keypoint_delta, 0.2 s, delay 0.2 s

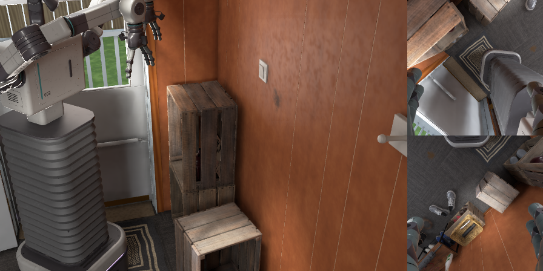R -251 641 1734, 4 100 0, 47 -2 88, 126, tips 0 -75 146, 12 74 147, -12 74 147. L -252 651 2120, 1 100 -4, -44 -3 -90, 126, tips 0 75 145, 12 -74 147, -12 -74 147. Camera 1947, 0 48 88, 100 0 0

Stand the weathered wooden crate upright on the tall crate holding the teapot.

R541536504560499486524489502 L545586480565449428468528443
